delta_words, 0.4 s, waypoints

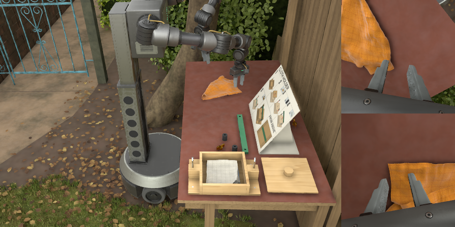R 357 1111 1777, 0 100 0, -88 0 -48, 37. L 171 1009 1910, 14 99 1, -42 5 91, 35. Base. Camera 1968, -3 59 80, 100 5 0

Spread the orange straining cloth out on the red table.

R left 2 down 22 cw 10 L right 36 up 3 away 41 tipnear 3 ccw 26 tipleft 8 B500500500
